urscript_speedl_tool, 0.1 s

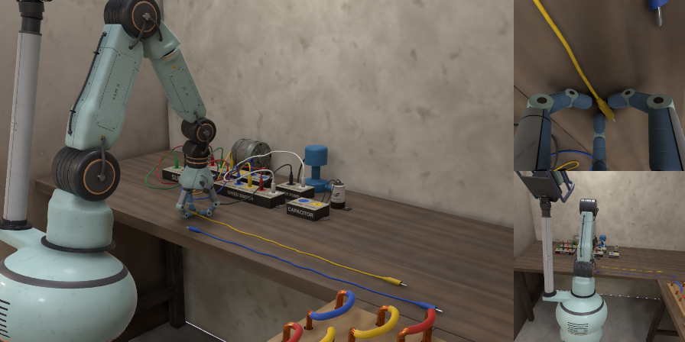R -178 560 1575, -8 99 6, -99 -9 11, 27, tips 0 -20 131, 19 11 132, -19 11 133. Base. Camera 560, 0 26 96, 100 1 0

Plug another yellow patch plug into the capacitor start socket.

speedl(in_tool([-0.001, 0.001, -0.010, 0.00, 0.00, 0.00]), a=5)
rq_move(202)
set_thumb([0.000, 0.000, 0.000])
set_index([0.000, 0.000, 0.000])
set_middle([0.000, 0.000, 0.000])
set_base([0.000, 0.000, 0.00])
